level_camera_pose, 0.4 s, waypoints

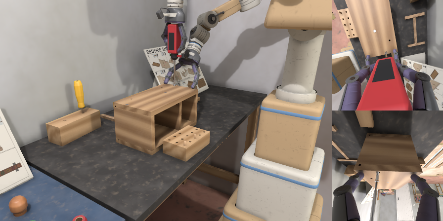R 55 266 1012, -37 75 -54, 82 0 -57, 110, tips 0 -64 146, 0 63 147. L 29 132 1024, -3 100 0, -71 -2 70, 35, tips 0 23 144, 0 -29 145. Base. Camera 430, 0 36 93, 100 0 0
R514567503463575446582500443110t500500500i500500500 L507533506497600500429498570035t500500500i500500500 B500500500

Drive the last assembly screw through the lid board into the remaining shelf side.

R515570503463577447582500443095t500501501i500493501 L507537506498600500430498571020t500457472i500561454
